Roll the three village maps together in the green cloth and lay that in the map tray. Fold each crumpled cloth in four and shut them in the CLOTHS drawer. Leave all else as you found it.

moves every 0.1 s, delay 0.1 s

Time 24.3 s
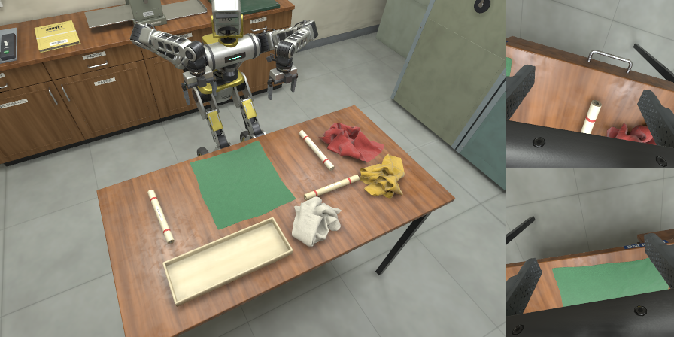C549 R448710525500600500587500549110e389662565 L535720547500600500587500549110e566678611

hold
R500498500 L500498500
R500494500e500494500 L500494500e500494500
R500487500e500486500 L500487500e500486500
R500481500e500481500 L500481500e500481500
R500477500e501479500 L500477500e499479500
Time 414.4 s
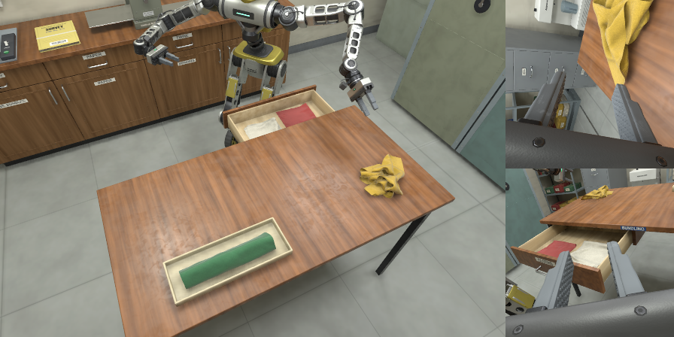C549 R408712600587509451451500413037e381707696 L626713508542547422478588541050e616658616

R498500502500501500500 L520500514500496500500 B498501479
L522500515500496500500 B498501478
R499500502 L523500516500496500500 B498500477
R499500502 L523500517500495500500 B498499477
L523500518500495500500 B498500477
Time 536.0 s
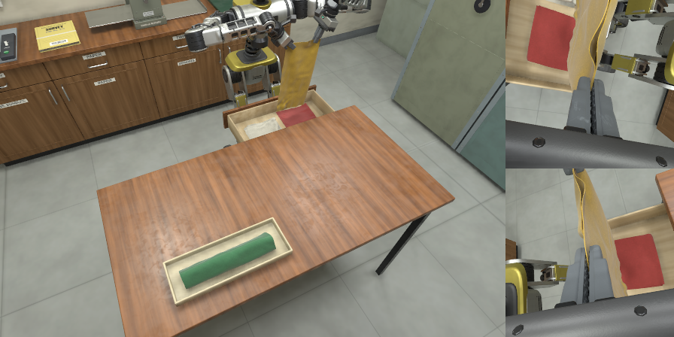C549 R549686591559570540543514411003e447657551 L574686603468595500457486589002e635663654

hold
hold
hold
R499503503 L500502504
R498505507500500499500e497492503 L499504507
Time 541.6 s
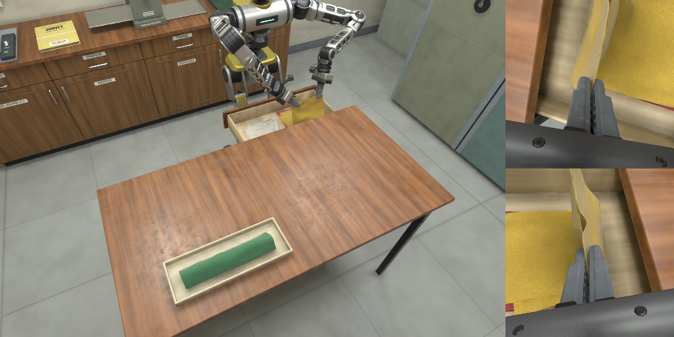C549 R561756573573567510541468415003e482660552 L586754586488591460459532585002e636690664

R493517514502501502500e502516498 L493517514502500502500
R495514511502500502500e503511499 L495514511502500502500
R498507505501500501500e500506499 L497508506
R499502501e500503500
hold
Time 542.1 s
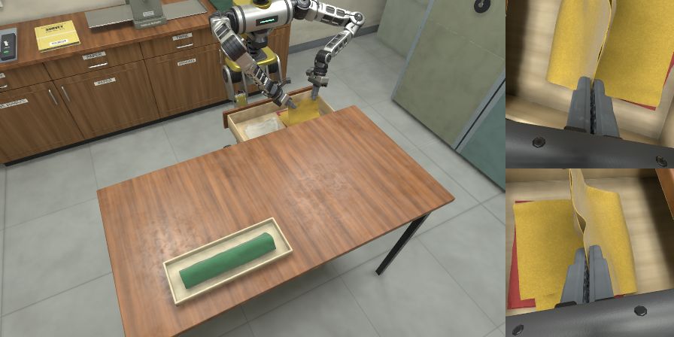C549 R558764579571569512542472413003e483667551 L583762593485592464458527587002e635693666

hold
hold
R498504503 L498504504
R497508507501500501500 L496509508501500501500
R495511509e500512499 L494512511
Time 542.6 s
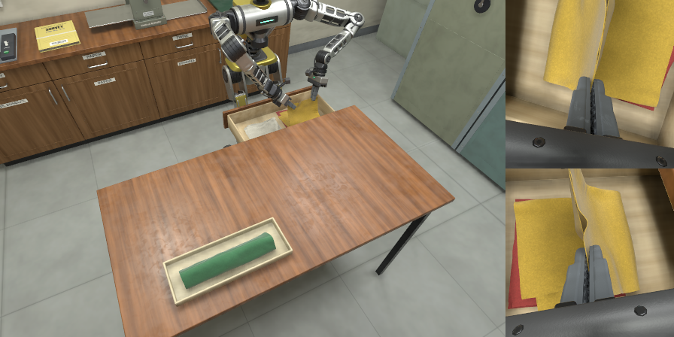C549 R557765580571569512542473413003e483667551 L582763594485592464458527587002e635693666

R494513509501500502500e498513498 L493513511501500501500
R494514510 L493514512502500501500
R495514509501501501500 L494514512
R495513509501501501500 L494514511
R496512508501500501500e499514500 L494514510501500501500
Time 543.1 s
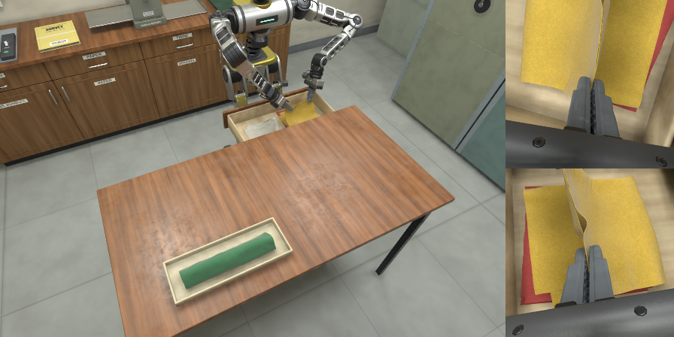C549 R554772585569571513542475412003e484674551 L578771600484593466458524587002e635696668

R496513508e498515500 L495514509e499505500
R496513507500500501500e500513501 L496514509e500503501
R497512507500500501500e501512501 L496513509500501501500
R498511506501500501500e502512502 L496513508
R498509504e500509501 L497511506
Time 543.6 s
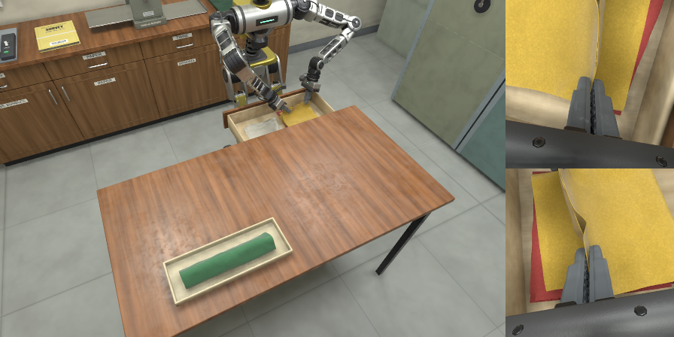C549 R552779590568572514542477412003e484681551 L576778605482593467458523588002e634698669

R498507504500500501500e500508501 L498508505
R499504502e499504500
Re502501501 L500501501
hold
hold
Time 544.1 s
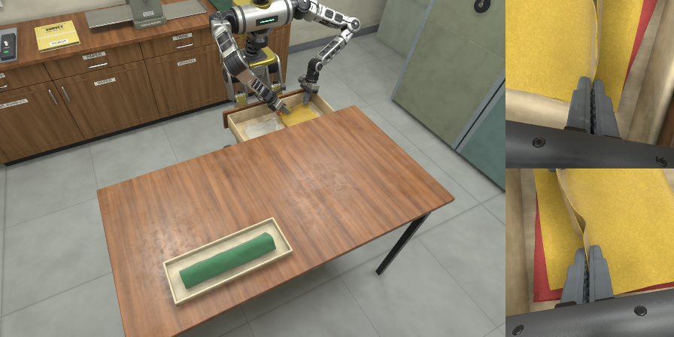C549 R551781591567572514542478412003e484684551 L575781607482593467458523588002e633700669

R500500500500500500510 L500500500500500501510
R500500500500500500508 L500500500500500501508
hold
hold
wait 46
R500500500500500500510 L500500500500500500510
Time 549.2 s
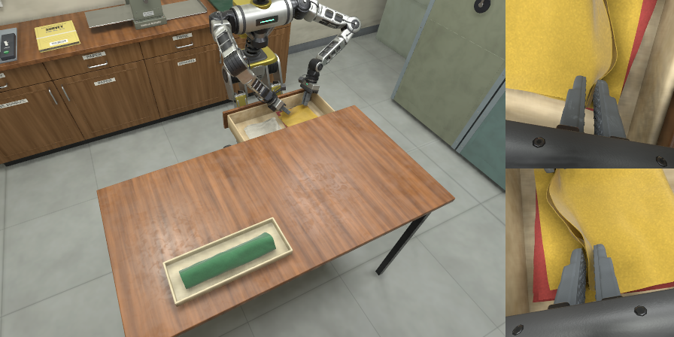C549 R551781591567572514542478412011e484684551 L575781607481593467458522588010e633700669

hold
hold
hold
hold
hold
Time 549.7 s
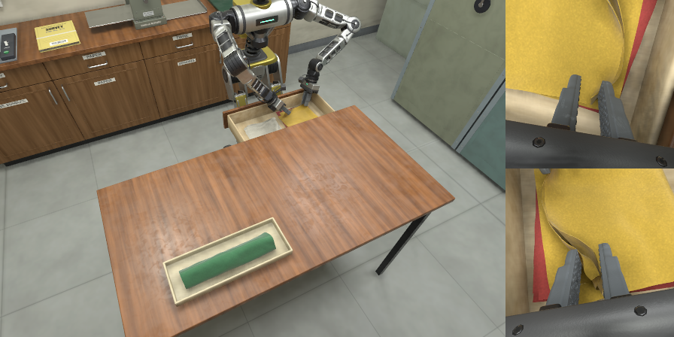C549 R551781591567572514542478412021e484684551 L575781607481593467458522588020e633700669

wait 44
R500499500500500500508 L500499500500500500508
hold
R500499500501500500509 L500499500501500500512
R499499501 L500499501
R499498501501500501500 L500498501501500500500
R500497501 L500497501
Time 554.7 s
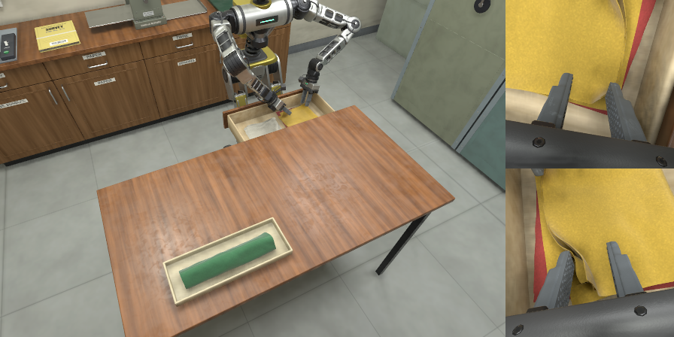C549 R551781591567572514542478412036e484684551 L575781607481593468458521588036e633700669

R500496502 L499495501501500501500
R499494502 L499494502502500501500
R498492502 L499492502
R498489502 L498489503
R498486502 L498487503501500501500
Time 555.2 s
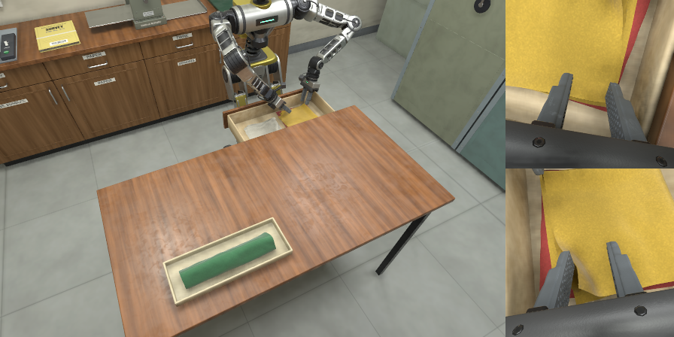C549 R551778592567573515543479412036e484681551 L575778608480593470458519589036e634698670

R497484501499500499500 L499484503
R496482500498500499500 L499482503501500500496
R493478494498500499500e487482497 L500479500
R490475487497500498500e475479494 L502478497499500500490
R485473481497500498500e464479494 L504477494498500499500
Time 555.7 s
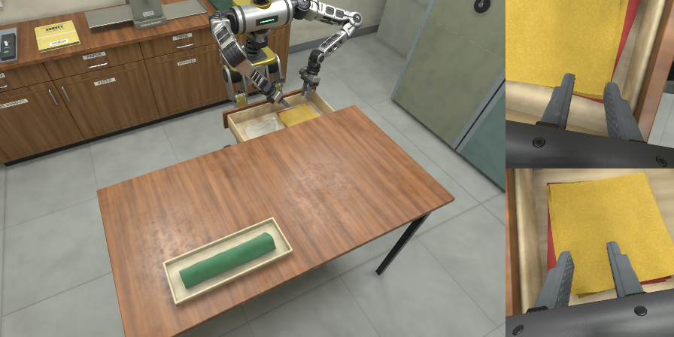C549 R548768591568572513542477412036e482672550 L574768609479594472457518589032e635694672

R482472477496500498500e458479496 L505477494499500499494
R484476478496500498500e459483498 L505480494499500499500
R487482483e467489501 L504485494
R493490490499500499500e480495501 L503492497
L501497499
